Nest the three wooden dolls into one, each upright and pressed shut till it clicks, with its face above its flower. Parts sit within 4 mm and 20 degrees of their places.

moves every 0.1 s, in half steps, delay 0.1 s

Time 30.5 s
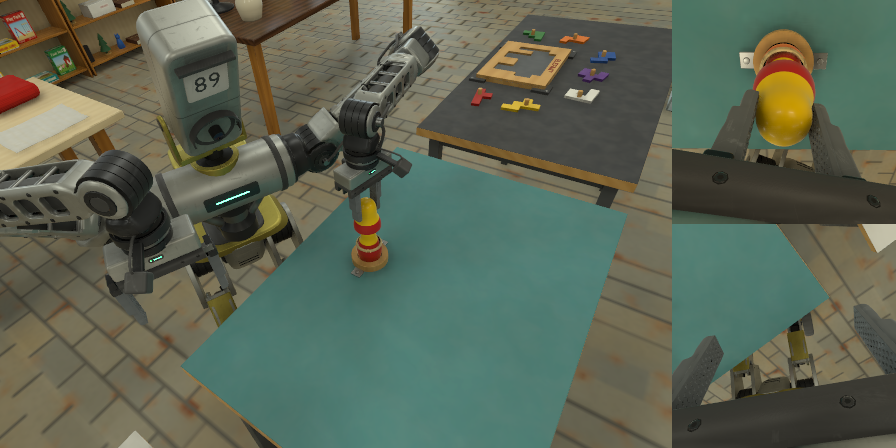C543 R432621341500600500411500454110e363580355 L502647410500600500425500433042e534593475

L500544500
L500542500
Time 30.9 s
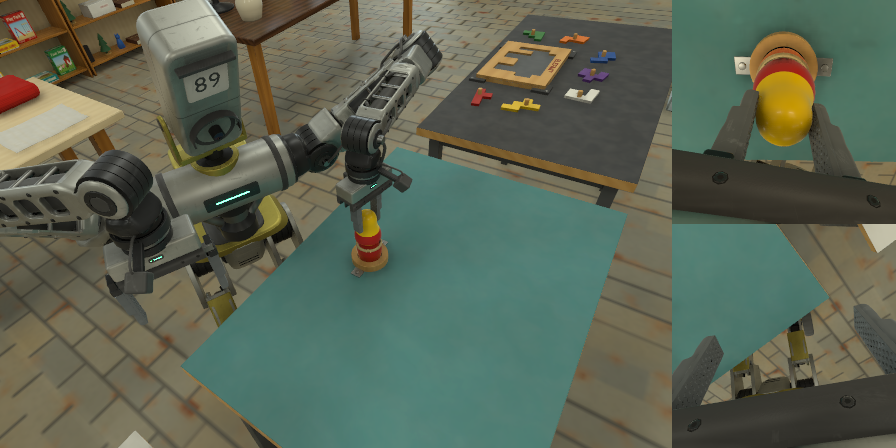C543 R432621341500600500411500454110e363580355 L502656410500600500426500433042e536594473

L500520500
L500510500
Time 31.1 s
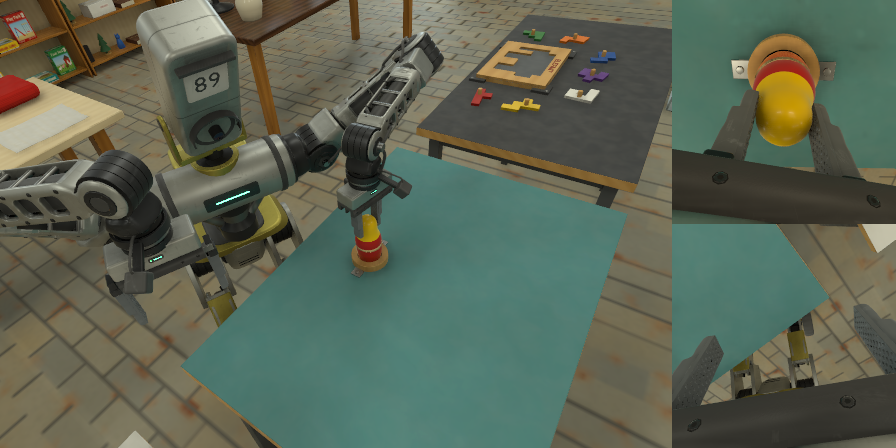C543 R432621341500600500411500454110e363580355 L502659410500600500426500433042e536595473

hold
hold
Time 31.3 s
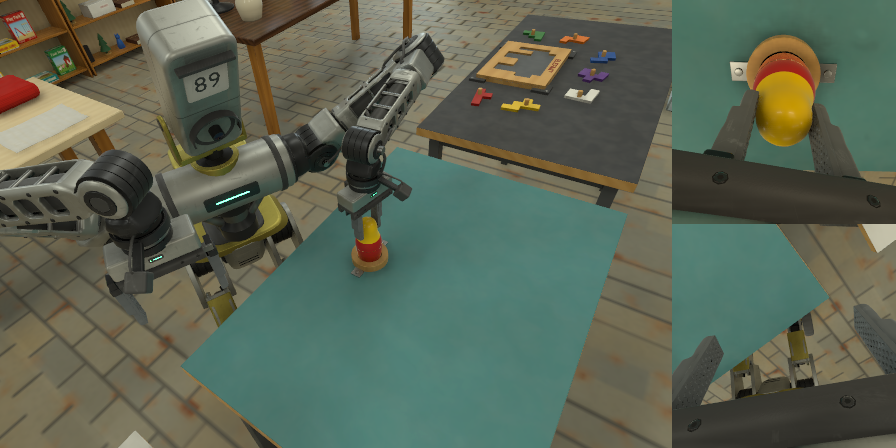C543 R432621341500600500411500454110e363580355 L502660410500600500426500433042e536595472

L500510500
L500516500
L500524503
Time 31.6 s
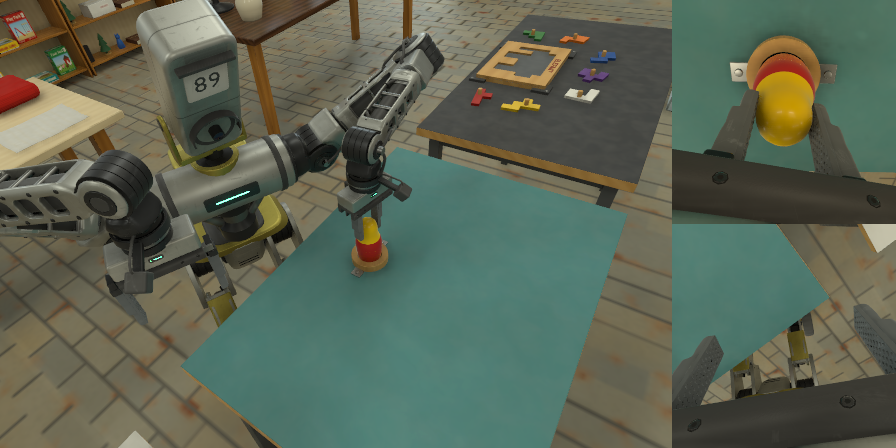C543 R432621341500600500411500454110e363580355 L502661410500600500426500433042e536595472

L500530503
hold
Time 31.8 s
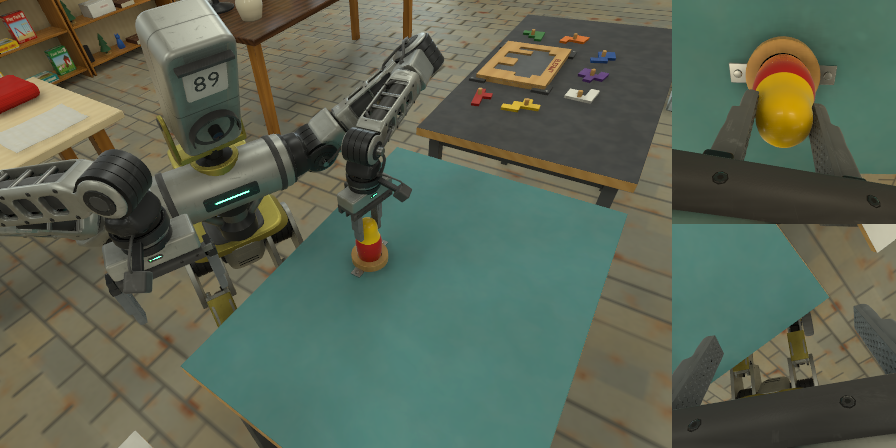C543 R432621342500600500411500454110e363580355 L502661410500600500426500432042e537595472

L500526503
L501514501
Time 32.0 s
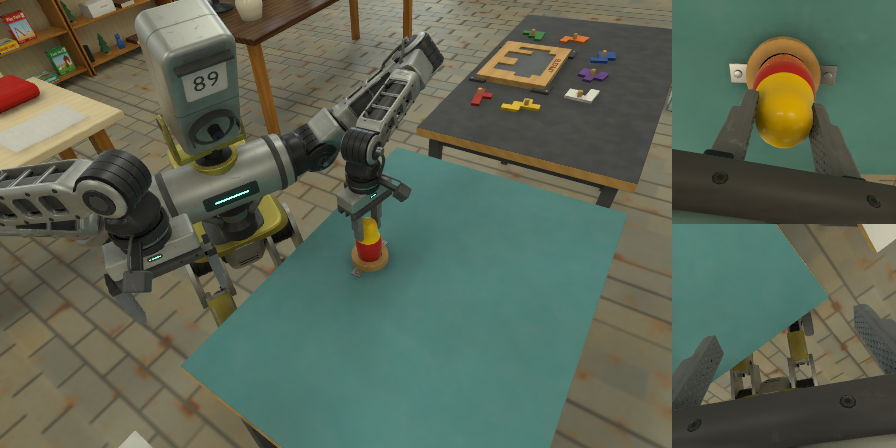C543 R432621342500600500411500454110e363580355 L502661410501600500426500433042e537595472

L500500503
L499486501
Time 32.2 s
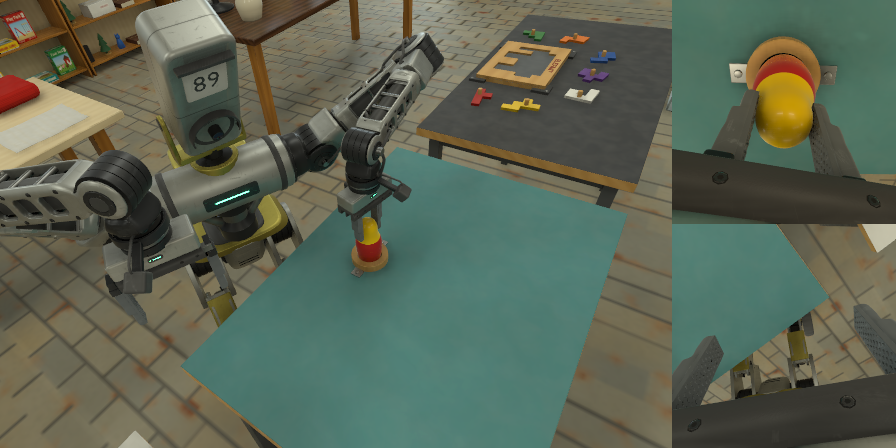C543 R432621341500600500411500454110e363580355 L502661410500600500426500433042e537595472

L500474500
L500480500
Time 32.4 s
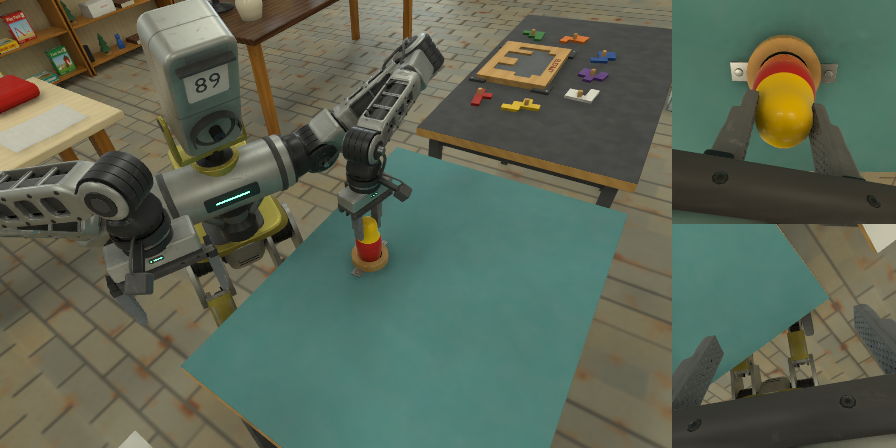C543 R432621341500600500411500454110e363580355 L502660410500600500426500433042e536595473

L500492500
hold
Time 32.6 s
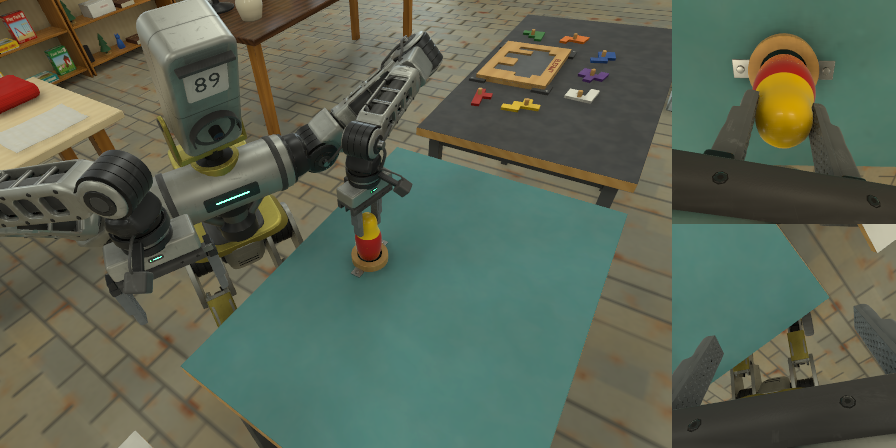C543 R432621341500600500411500454110e363580355 L502658410500600500426500433042e536595473

hold
L500508500
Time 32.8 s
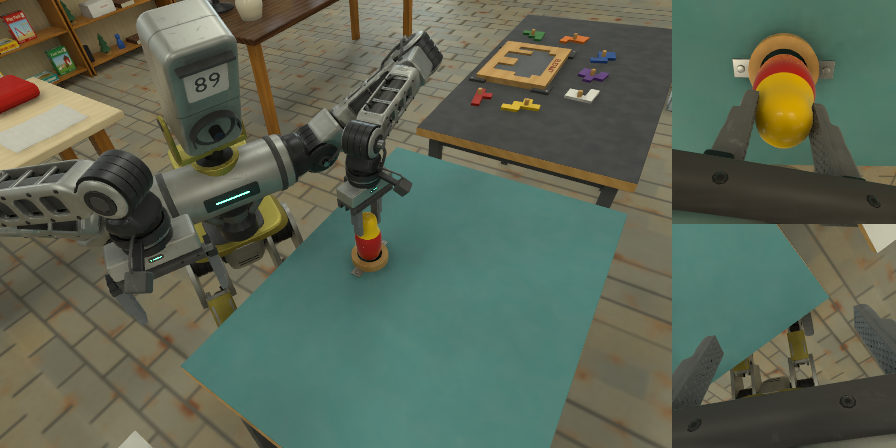C543 R432621341500600500411500454110e363580355 L502657410500600500426500433042e536594473

L500518500
L500522500
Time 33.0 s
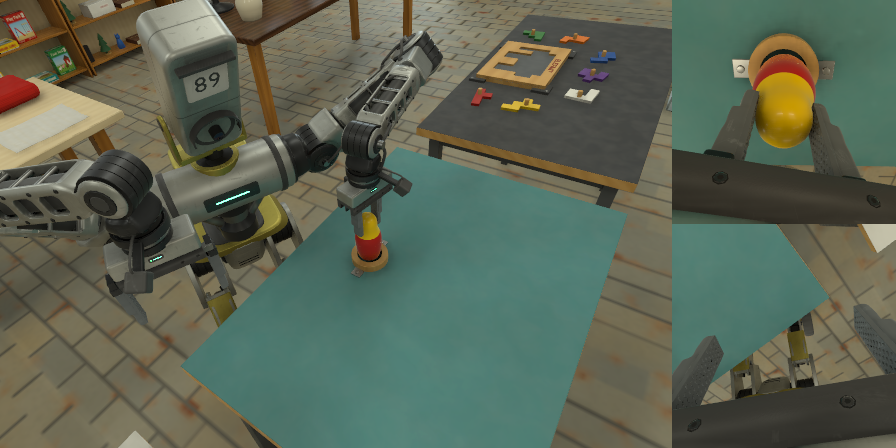C543 R432621341500600500411500454110e363580355 L502658410500600500426500433042e536595473

L500518500500500500527e507510496
L500510500
